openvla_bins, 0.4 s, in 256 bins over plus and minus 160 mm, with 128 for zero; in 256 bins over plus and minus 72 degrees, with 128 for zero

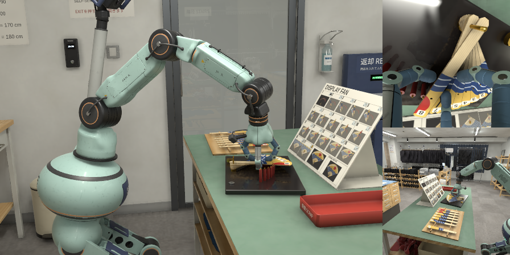R 226 119 1307, 11 90 42, 23 -44 87, 37, tips 0 -26 133, 23 14 132, -23 13 133. Base. Camera 452, -3 -97 -22

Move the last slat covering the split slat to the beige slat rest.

127 117 126 128 128 128 66 128 128 128 128 128 128 128 128 128 128 128 128
